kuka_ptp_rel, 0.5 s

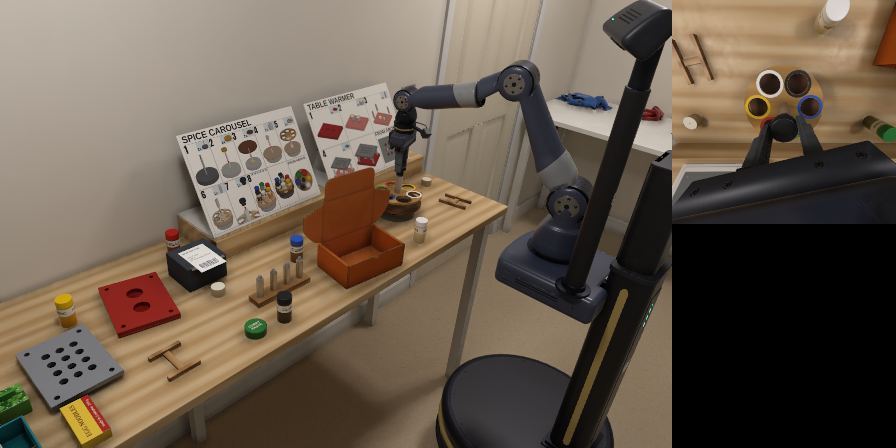R joints -14 40 65 0 76 -2, 569 129 174, -2 0 -100, -28 96 0, 36. Torso joints 519. Base. Camera -407 1464 902, 59 -63 -50, -71 -70 5

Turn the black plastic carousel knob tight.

PTP_REL {A1 0.05, A2 0.00, A3 0.04, A4 0.19, A5 -0.09, A6 58.61}
GRIP(24.9)
